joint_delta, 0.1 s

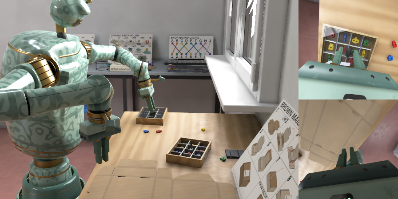R joints 123 95 -111 132 -127 111 46, 345 -402 128, 0 0 -100, -70 -71 0, 12. L joints 82 71 -86 131 88 -89 85, 437 288 53, 26 -2 -96, -8 -100 0, 32. Torso joints 242. Base. Camera 569 -1267 574, -9 95 -29, 100 9 -1

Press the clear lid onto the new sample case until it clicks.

L501501500502501499501500 B500500500
